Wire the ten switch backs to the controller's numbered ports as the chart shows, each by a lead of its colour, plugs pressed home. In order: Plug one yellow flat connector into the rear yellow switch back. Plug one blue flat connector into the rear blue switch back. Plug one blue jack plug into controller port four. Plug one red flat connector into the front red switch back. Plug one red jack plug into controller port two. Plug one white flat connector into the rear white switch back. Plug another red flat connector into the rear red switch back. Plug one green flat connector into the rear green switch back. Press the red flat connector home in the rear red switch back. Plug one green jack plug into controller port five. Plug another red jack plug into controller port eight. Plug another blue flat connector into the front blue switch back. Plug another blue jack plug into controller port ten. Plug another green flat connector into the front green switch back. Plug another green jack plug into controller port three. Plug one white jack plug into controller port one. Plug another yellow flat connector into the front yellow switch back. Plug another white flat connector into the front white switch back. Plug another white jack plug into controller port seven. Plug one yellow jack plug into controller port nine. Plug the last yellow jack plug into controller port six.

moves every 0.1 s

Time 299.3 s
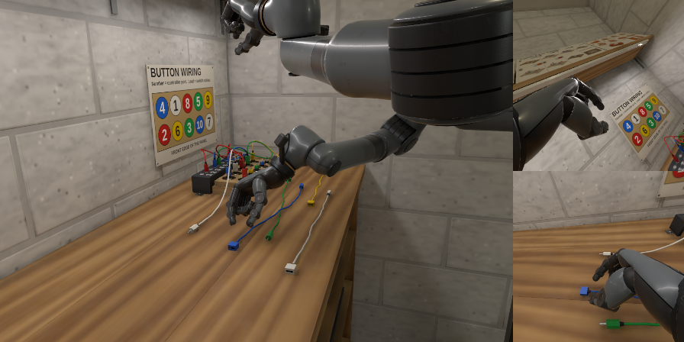C516 R490580432477574437415516551012t517526623i525566625m506544575r487540567e598547501 L490485454455557569531582452012t516473624i525434625m506456575r487460567e537500324

R501503496e500501497
Re501500499
hold
hold
R498502498
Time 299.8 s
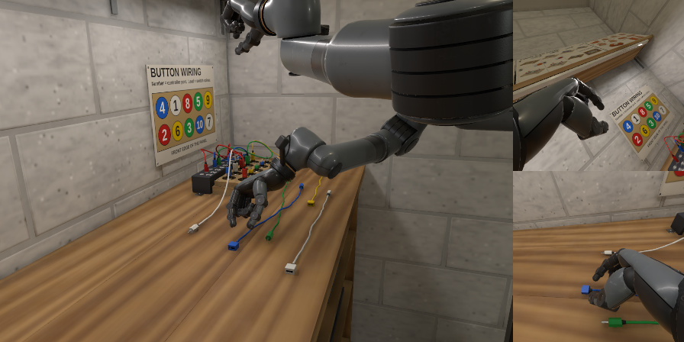C516 R490581432477574437415516551012t517526623i525566625m506544575r487540567e598547500 L490485454455557569531582452012t516473624i525434625m506456575r487460567e537500324

R496504495500498501500
R493507492500497501500
R491510490500496500500
R492511490501496500500
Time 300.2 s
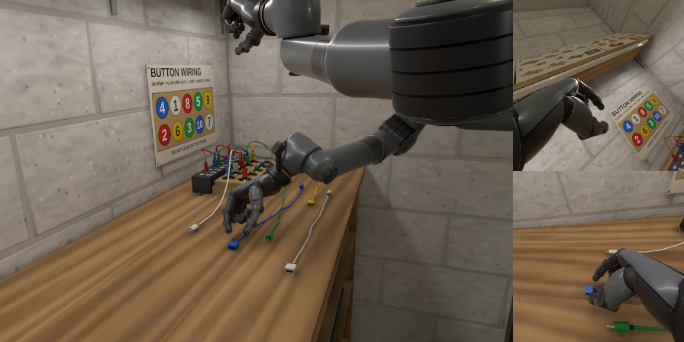C516 R488584429479574436413516547012t517526623i525566625m506544575r487540567e595546498 L490485453455557569531582452012t516473624i525434625m506456575r487460567e537500324

R494511492
R497511496500499500500
R500509499
R500506501
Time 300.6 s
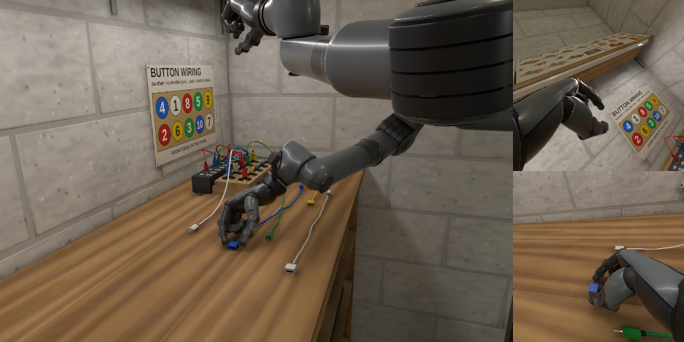C516 R486588426480574436412516545012t517526623i525566625m506544575r487540567e593546495 L490485453455557569531582452012t516473624i525434625m506456575r487460567e537500324

R500505501
hold
hold
R500501500500500500500t500505500i500495500
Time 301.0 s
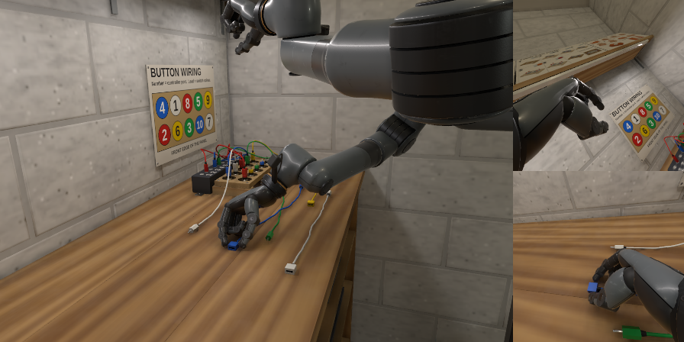C516 R486589427480574436412515545012t517527623i525566625m506544575r487540567e593546495 L490485453455557569531582452012t516473624i525434625m506456575r487460567e537500324

hold
Ri500494500
R501501500t500504500i500494499
Rt500503499
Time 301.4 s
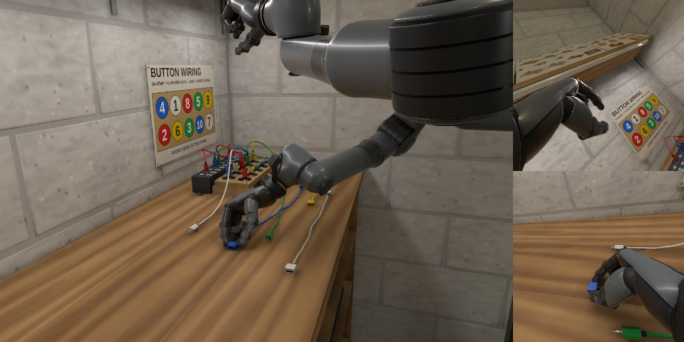C516 R486589427480574436412515545005t517531624i525561625m506544575r487540567e594546495 L490485454455557569531582452012t516473624i525434625m506456575r487460567e537500324

Rt501511497i499488496m500500498r500500498
Rt501518494i498481492m500500497r500500497
R500501500t502521493i498479491m500500497r500500497
Rt502522492i498479490m500500497r500500497
